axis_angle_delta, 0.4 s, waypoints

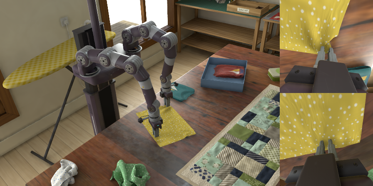R 474 -73 14, 1 0 -100, 90 -45 1, 14. L 334 212 14, 1 0 -100, -92 39 -1, 14. Base. Camera 1366 -1011 1214, -60 57 -56, 72 69 -9

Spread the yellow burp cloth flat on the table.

right position: 0.0 0.0 -0.1; rotation: 0.55 -0.82 0.14 0.1; gripper: 1.5
left position: -0.8 0.8 -0.1; rotation: 0.71 0.68 0.21 0.2
base: 0.0 0.0 0.0
